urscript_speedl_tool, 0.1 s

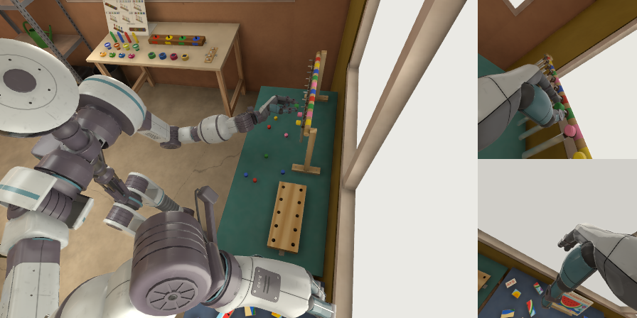R 5 508 49, 0 100 0, 97 0 -26, 119, tips 21 -14 152, 30 130 154, 6 130 155. L 150 924 880, 97 0 -25, -25 0 -97, 6, tips 21 -40 153, 23 -77 154, 9 -55 80. Base. Camera 1253, -11 83 54, 99 13 0

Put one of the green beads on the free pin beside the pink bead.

speedl(in_tool([0.000, 0.000, 0.000, 0.00, 0.00, 0.00]), a=5) # right
rq_move(0) # right
set_thumb([0.000, 0.000, 0.000]) # right
set_index([0.000, 0.000, 0.000]) # right
set_middle([0.000, 0.000, 0.000]) # right
speedl(in_tool([0.002, 0.002, 0.041, 0.00, 0.00, 0.00]), a=5) # left
rq_move(255) # left
set_thumb([0.000, 0.000, 0.000]) # left
set_index([0.000, 0.000, 0.000]) # left
set_middle([0.000, 0.000, 0.000]) # left
set_base([0.000, 0.000, 0.00])
